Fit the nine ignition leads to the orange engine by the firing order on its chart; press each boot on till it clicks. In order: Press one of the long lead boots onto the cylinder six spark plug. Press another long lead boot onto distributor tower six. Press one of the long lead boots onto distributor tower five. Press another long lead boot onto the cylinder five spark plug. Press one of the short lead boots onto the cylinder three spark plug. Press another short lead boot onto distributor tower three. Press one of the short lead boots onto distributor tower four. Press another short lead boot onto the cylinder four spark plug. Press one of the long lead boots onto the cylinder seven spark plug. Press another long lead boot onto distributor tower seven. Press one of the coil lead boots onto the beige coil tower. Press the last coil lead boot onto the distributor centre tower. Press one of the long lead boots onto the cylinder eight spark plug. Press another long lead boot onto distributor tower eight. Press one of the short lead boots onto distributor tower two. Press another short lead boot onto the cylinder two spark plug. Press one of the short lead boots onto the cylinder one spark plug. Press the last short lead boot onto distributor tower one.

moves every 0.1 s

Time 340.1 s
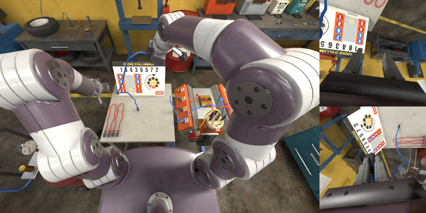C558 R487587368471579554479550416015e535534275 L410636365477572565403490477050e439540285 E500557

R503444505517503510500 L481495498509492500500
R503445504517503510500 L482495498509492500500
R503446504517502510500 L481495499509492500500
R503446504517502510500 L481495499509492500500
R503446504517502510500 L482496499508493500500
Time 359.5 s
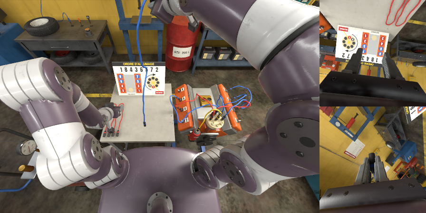C558 R489539372459532585455575451015e542533261 L434655343506570571400500508050e436546288 E500557

L540521476495520498500
L539521477495520498500
L537520477495520498500
Re500499500 L536519478496520498500e501514510
L535518479496520498500e503515510
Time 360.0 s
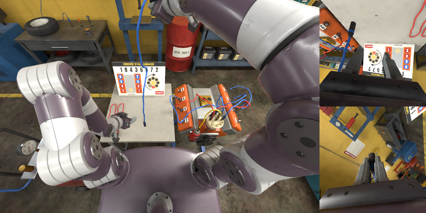C558 R489539372459532585455575450015e542532261 L453666331531575559409505542050e436553294 E500557

L532517479496520499500
L526514482497516499500
L519509487498512499500
L511505492498507499500
L504501496499503500500
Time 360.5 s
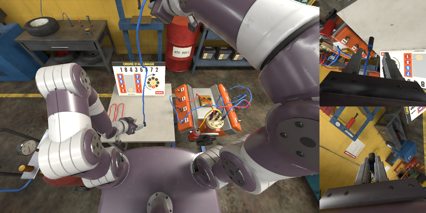C558 R489539372459532585455575451015e541532261 L463671325543577547421508560050e437558300 E500557

hold
hold
L501500499
hold
hold
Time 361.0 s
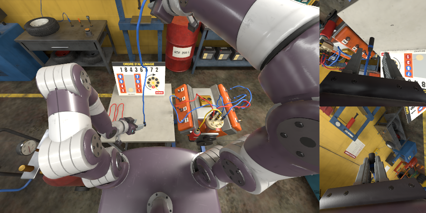C558 R489539372459532585455575451015e541532261 L463671325543577547421508560050e437558300 E500557

hold
L506509503501500501500
L513519507
L515522509501500501500
L513520509
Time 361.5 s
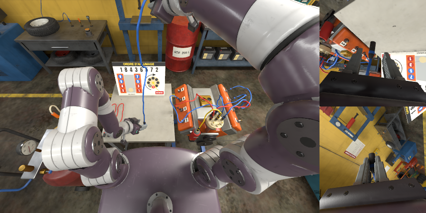C558 R489539372459532585455575451015e542532262 L467678327543577548421507560050e442564306 E500557

L510516508500500501500
L508512507
L504507503
hold
L500499499
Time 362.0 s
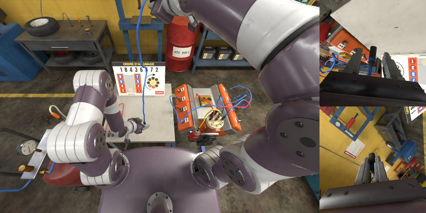C558 R489539372459532585455575451015e541532261 L470684330542577547421506560050e446570310 E500557

L501499499501500500460
L501499499500500500460
L500499499500500500460
L500499499500500500480
hold
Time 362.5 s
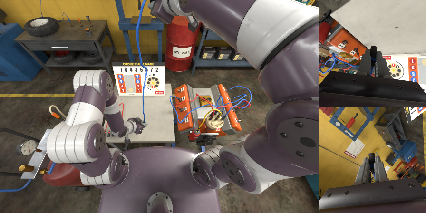C558 R489539372459532585455575451015e541532261 L470683330542577548421506560015e446570310 E500557

hold
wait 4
R505510498495502502500 L499495503500498501500
R511521497491505503500 L497490506499495503500
R516530496488507504500 L496485508498493504500
R519536495485508504500 L496482509497493505500
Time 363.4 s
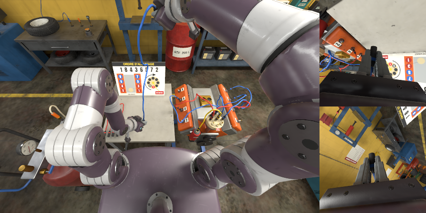C558 R492545372462538584451569447015e542532260 L470681332538579548418505557015e448565307 E500557

R520538495484509504500 L495480511497492505500
R520538495485510504500 L494478512497491506500
R520538495485510505500 L494477513497491506500
R519538495485511504500 L494477513497490506500
R519537495485511504500 L493476514498490506500
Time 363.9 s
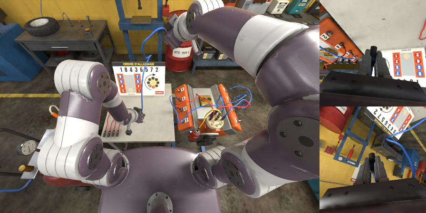C558 R503567370472559576434546440015e542533261 L466669339520585549409498541015e452552296 E500557

R518538495486511504500 L493475514497491506500
R518536495486512504500 L494474514496492504500
R518535495487512504500 L494473515496493503500
R516530495489510503500e499500505 L495475513496494502500e498486492
R513526495490509502500e498500508 L496479511497496500500e499486500
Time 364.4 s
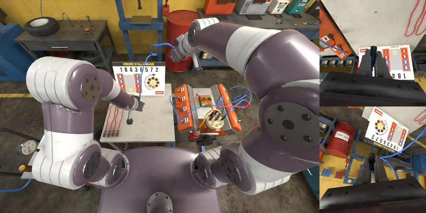C558 R512587368481574564420526446015e541533265 L463655347508589545404494528015e452544287 E500557

R512522496491508502500e499501506 L496482510497496500500e499484508
R510518497493507502500 L496485508498497500500
R507514498495505502500 L497489506498498500500
R506512497496505501500 L500491505499499499500
R506511496496505501500 L499490504499498500500
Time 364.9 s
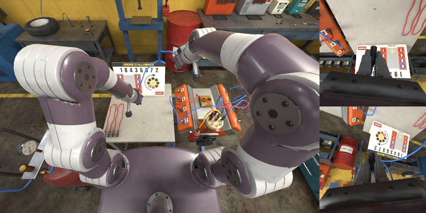C558 R517598367486581557413518454015e540535268 L461649351507591541403496524015e452539288 E500557

R506511496496505501500 L497490504499497500500
R507514497495505501500 L497487505498497500500
R512523496492508502500 L496481509497496500500
R516530495489512503500 L495475513496495500500
R517533494488514503500 L495472515495495500500
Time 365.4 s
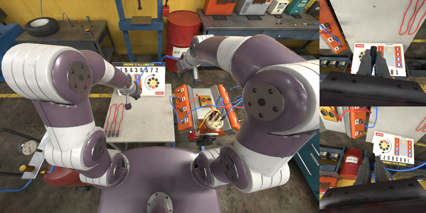C558 R521607366490587549408510463015e539536274 L460642355505593538402497518015e451538286 E500557

R517534494488514502500 L495473514495495500500
R517533494489514502500 L496475512496496499500
R515530494490513502500 L496479510497496499500
R512523495492511502500 L497483508498497500500
R509516496495508501500 L498488505498498500500
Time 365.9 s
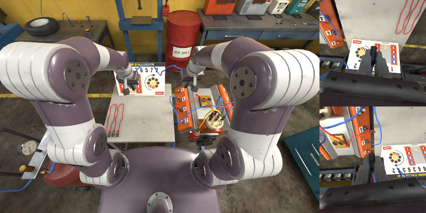C558 R530624363496595531401500485015e539539284 L457629362503595530401499510015e450537286 E500557

R505508497
R501501498499501500500
hold
hold
L500499499
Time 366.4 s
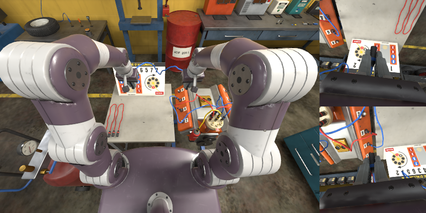C558 R532627363497596528400499491015e539539286 L457627363502596529400500509015e450537286 E500557

hold
hold
R499500498 L499499499
hold
hold
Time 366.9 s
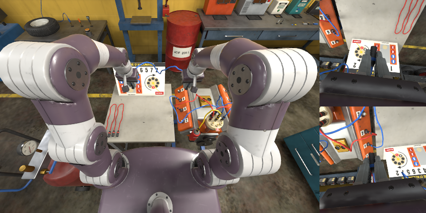C558 R531628363497596528400499491015e539539286 L457627363502596529400500509015e450537286 E500557

hold
hold
hold
hold
B500494506
B500482517
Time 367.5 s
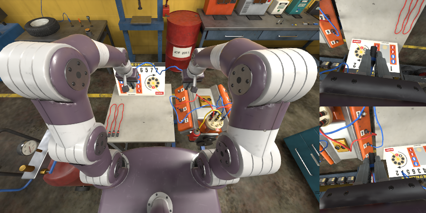C558 R532628363497596528400500491015e540539286 L457627363502596529400500509015e451537286 E500557

B501469530
B501458540
B501449549
B502441556
B503437561
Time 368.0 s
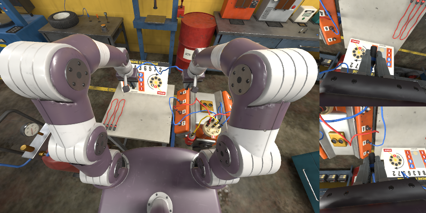C558 R532628363497596528400499491015e542539287 L457627363502596529400499510015e453537286 E500557

B503435563
B503436562
R500499500 B503440558
B502446552
B501455543
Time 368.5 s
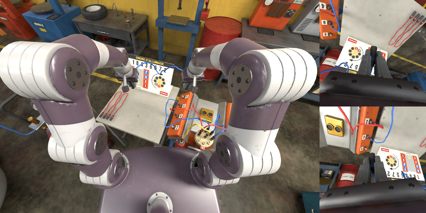C558 R531627363497596528400499491015e538539286 L456627363502596529400499509015e449537287 E500557

B501466533
B501478521
B500491509
hold
hold
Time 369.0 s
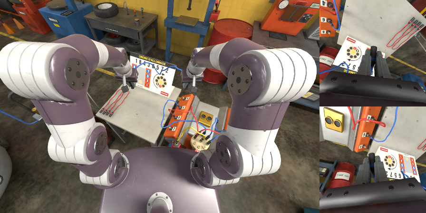C558 R531628363497596528400499491015e538539286 L456627363502596529400499509015e449537286 E500557

hold
hold
hold
hold
hold
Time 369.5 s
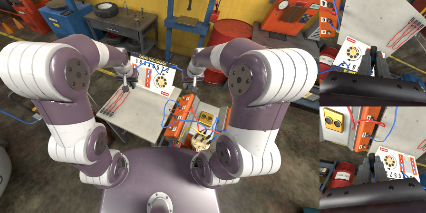C558 R531627363497596528400499491015e539539286 L457627363502596529400499509015e449537286 E500557

hold
R500503512500497498500 L500502501501502500500
R501509527500494495500 L502505504501504501500
R502514540500492493500 L503508508501506502500
R503516548501490493500 L503509511502507502500
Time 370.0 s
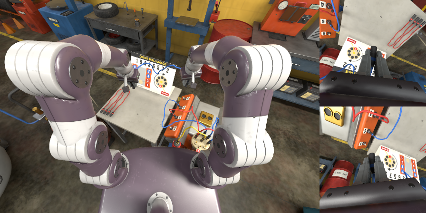C558 R532630371500596527401504485015e538544297 L457629365502595530401498513015e450538290 E500557

R503517551501489492500 L504511511503508502500
R503518549501489492500 L504512511503509502500
R502521546501489491500 L504512510503509502500
R502527543501489491500 L504511510503509502500
R502537533501488491500 L504512511503509503500
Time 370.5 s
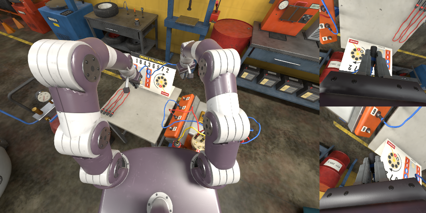C558 R533642398510596527409519464015e535561319 L459636371504594533405493530015e451541295 E500557

R502545522500488492500 L504512512503509503500
R502550511499488492500 L505512512503509503500
R501552505499488492500 L505512511503509503500
R501553502499488492500 L504512511503509503500
R501553502499488492500 L503512511503509502500
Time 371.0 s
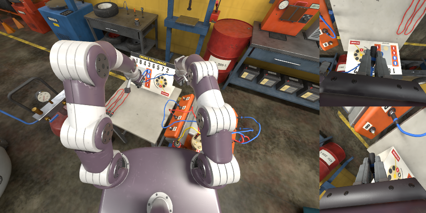C558 R534669405518595527422530445015e532579330 L462644378504593537412486545015e453546303 E500557

R502553503499490493500 L503510510502508502500
R503553504499492494500 L503508508502506502500
R506552505 L503506506502505502500
R509549505500500499500 L502504504502504501500
R510539505
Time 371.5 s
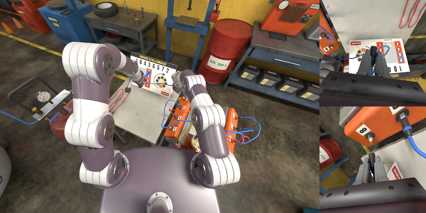C558 R537697408523594526431535436015e531602337 L463648383505592539418482555015e454549307 E500557

R509528504501501499500 L501500499
R506514501
R502504499
hold
hold
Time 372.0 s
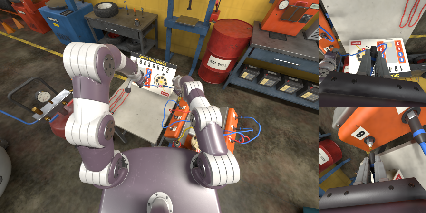C558 R539705409524593526431536437015e532611338 L463649383506592539418482555015e454550308 E500557

R500499499
R502501499500501501500
R504505499 L500499499
R505506498501500501500
R506505497
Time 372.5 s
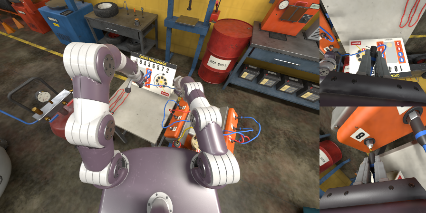C558 R540707409523594527430535438015e533612338 L463649383506592539418482555015e453550308 E500557

R505504497
R505504497
hold
R502501498
hold
hold
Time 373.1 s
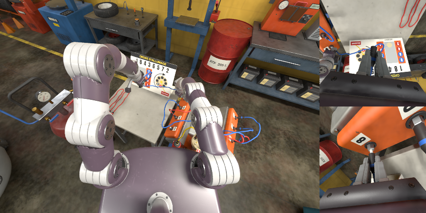C558 R542709409523593527430535438015e534613338 L463649383506592539418482555015e454550308 E500557

R503503497
R506506496
R508509495
R508509495
R508509495
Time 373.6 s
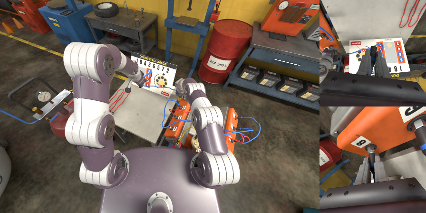C558 R544710409523593528430536438015e536613338 L463649383506592539418482555015e454550309 E500557

R507507496
R502502498
R498498499
R498497500
hold
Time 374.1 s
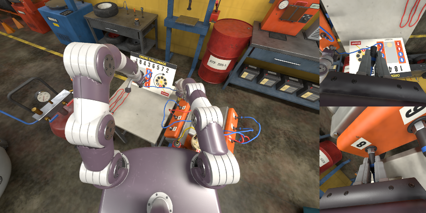C558 R543710408523594527430535438015e534613338 L463649383506592539418482555015e453550308 E500557

hold
hold
R499497499501500500517
hold
hold
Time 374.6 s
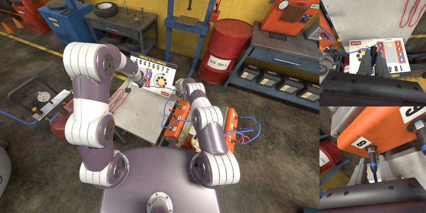C558 R543710408523593527430535438032e535613338 L463649383506592539418482555015e453550308 E500557

hold
R499498499
R498491497
R496482494
R493473492
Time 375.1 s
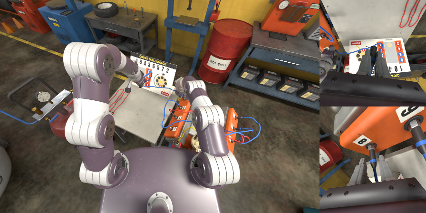C558 R542705407523593528430536438032e534609337 L463649383506592539418482555015e453550308 E500557

R491468492
R491461494501501502500
R492455495503503504500
R495450497505505505500
R497447499507505507500
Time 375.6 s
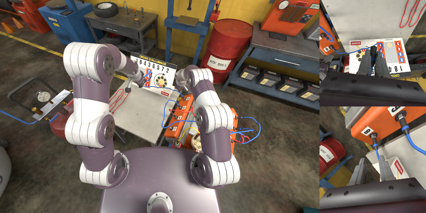C558 R538683405519593533426535443032e533589333 L463649383506592539418482555015e454550308 E500557

R499445501508505508500
R499445501508506509500
R499445501508506509500
R499445501508505509500
R499445501508505509500
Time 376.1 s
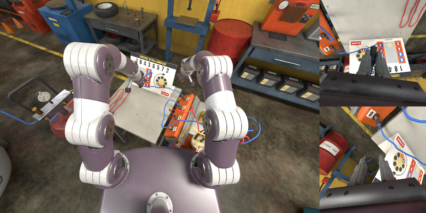C558 R537657406509589545416531455032e537567322 L463649383506592539418482555015e453550308 E500557

R499445501508505509500
R499446501508504509500
R499448501507504509500
R499456501505503507500
R499468500504502505500
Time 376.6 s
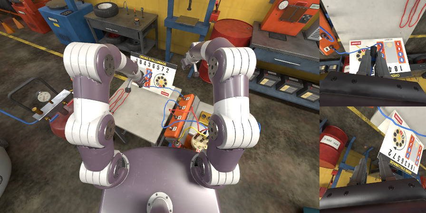C558 R537629407499583556409523465032e540554311 L463649383506592539418482555015e453550308 E500557

R499482500
hold
R500499499500500501500
hold
hold
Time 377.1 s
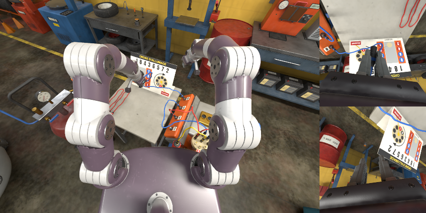C558 R537626407498582557408521466032e540553309 L463649383506592539418482555015e453550308 E500557

hold
hold
B498498497
B491492488
B481484476
B472475464
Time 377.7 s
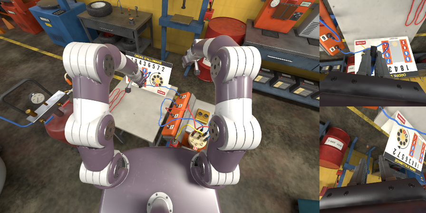C558 R538627406498582557408521466032e540552309 L464649382506592539418483555015e454550306 E500557

B464468453
B457463445
B452461439
B450459437
B450460437
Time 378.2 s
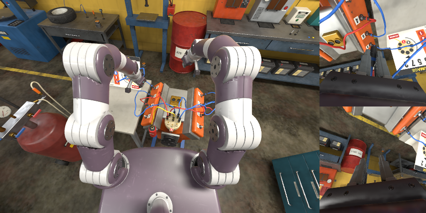C558 R536626407498582557408521466032e536552312 L463649383505592539418482555015e449550309 E500557

B453462441
B459465447
B466470455
B474478466
R496500502500500499500 B484486479
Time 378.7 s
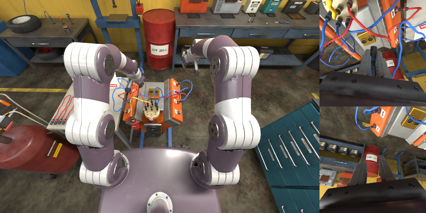C558 R536626408497582558408521466032e536553312 L462648384505592539418481555015e450550310 E500557

hold
hold
hold
hold
hold
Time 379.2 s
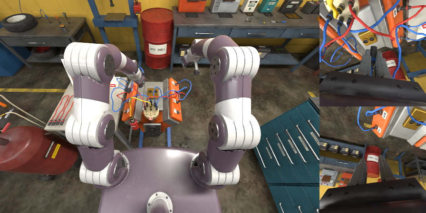C558 R537626407498582557408522466032e541553309 L463649383506592539418482555015e454550307 E500557

hold
hold
hold
hold
hold
